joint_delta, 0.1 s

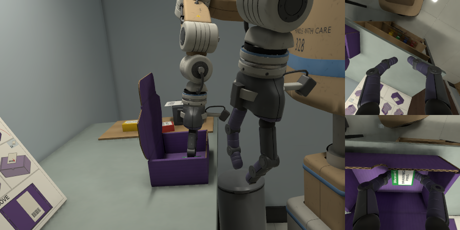R joints 105 -2 -119 94 -62 3 110, 393 -77 29, 14 -3 -99, 25 97 0, 47, tips 0 -31 146, 0 32 147. L joints 115 52 -104 125 -71 10 88, 363 256 143, 13 -22 -97, -21 95 -24, 21, tips 0 19 146, 0 -19 146. Torso joints 441. Base. Camera 504 693 344, -9 -97 -24, -99 12 -11

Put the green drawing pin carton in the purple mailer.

R500500500500500500500507t500495500i500504500 L500500500500500500500501t500500500i500500500
